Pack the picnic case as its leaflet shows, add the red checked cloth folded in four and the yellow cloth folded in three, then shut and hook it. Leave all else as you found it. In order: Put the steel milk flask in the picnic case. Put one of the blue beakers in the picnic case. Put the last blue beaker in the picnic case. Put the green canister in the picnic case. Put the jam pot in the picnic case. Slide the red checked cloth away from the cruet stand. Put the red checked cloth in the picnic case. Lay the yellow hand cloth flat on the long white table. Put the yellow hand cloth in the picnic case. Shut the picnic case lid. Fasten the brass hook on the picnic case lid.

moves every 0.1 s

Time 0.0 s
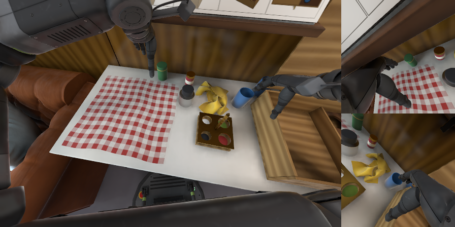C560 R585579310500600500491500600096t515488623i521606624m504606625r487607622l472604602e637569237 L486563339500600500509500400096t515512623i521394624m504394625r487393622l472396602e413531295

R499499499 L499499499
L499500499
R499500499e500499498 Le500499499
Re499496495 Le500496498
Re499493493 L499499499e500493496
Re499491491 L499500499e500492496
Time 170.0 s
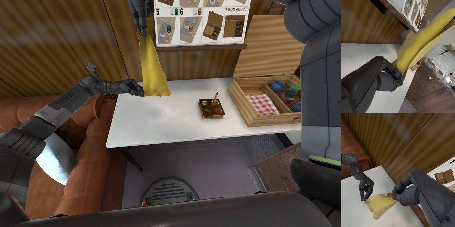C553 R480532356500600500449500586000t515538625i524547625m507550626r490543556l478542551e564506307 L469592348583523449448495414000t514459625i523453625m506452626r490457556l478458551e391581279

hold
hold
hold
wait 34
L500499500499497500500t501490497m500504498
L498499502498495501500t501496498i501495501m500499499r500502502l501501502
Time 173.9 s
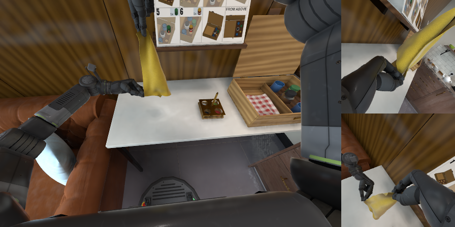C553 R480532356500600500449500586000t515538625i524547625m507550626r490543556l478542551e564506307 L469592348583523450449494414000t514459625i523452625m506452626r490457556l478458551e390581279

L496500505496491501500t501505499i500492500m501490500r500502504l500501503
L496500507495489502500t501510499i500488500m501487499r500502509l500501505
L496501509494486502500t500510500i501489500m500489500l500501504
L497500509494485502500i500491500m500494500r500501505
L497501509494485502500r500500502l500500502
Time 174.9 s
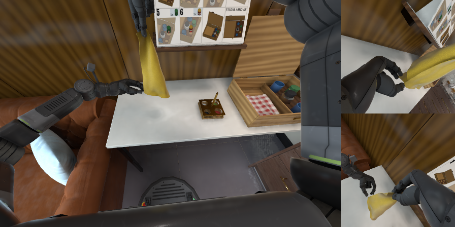C553 R480532357500600500449500586000t515538625i524547625m507550626r490543556l478542551e564506307 L466593357595521479484478404016t515469624i523437625m506438625r490460566l478460559e383576273

hold
hold
hold
hold
hold
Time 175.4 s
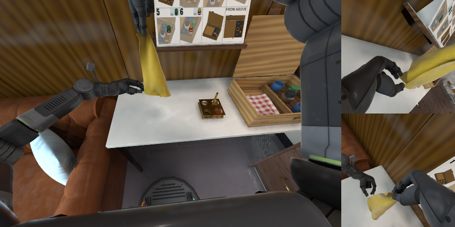C553 R480532357500600500449500586000t515538625i524547625m507550626r490543556l478542551e564506307 L466593357595522479484478404016t515469624i523437625m506438625r490460566l479461559e383576272

hold
hold
hold
hold
hold
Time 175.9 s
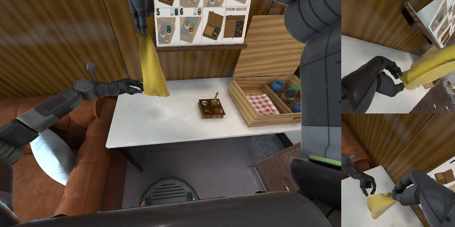C553 R480532357500600500449500586000t515538625i524547625m507550626r490543556l478542551e564506307 L466593357595522479484478404016t515469624i523437625m506438625r490460566l479461559e383576272

hold
hold
hold
hold
hold
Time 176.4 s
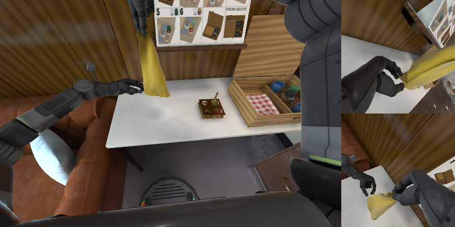C553 R480532357500600500449500586000t515538625i524547625m507550626r490543556l478542551e564506307 L466593357595522479484478404016t515469624i523437625m506438625r490460566l479461559e383576272

hold
hold
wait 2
L505499496
L508499493
L511500491
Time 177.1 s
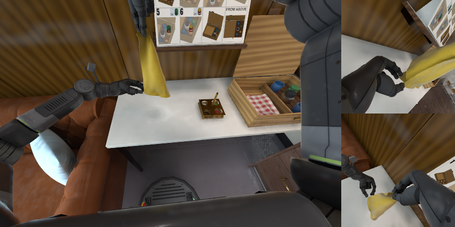C553 R480532357500600500449500586000t515538625i524547625m507550626r490543556l478542551e564506307 L468593356595522479484478404016t515469624i523437625m506438625r490460566l479461559e383576272

L512499491
L512499493
L509499495
L506499498
hold
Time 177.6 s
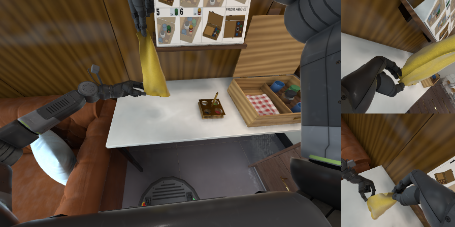C553 R480532357500600500449500586000t515538625i524547625m507550626r490543556l478542551e564506307 L472593353595522479484478404016t515469624i523437625m506438625r490460566l479461559e383576272

hold
Lt500498500i500502500m500502500
Lt500495500i500504500m500505500
hold
Lt500496500i500504500m500505500
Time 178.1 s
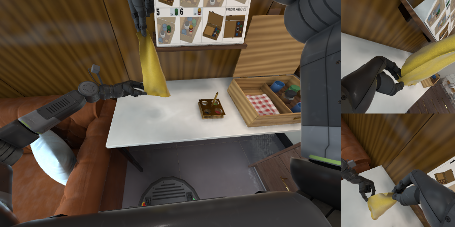C553 R480532357500600500449500586000t515538625i524547625m507550626r490543556l478542551e564506307 L472593354595522479484478404009t515465624i523441625m506442625r490460566l479461559e383576272

Lt500496500i500504500m500505500
Lt500496500i500504500m500505500
Lt500496500i500505500m500505500
Lt500496500i500505500m500505500
Lt500495500i500505500m500505500
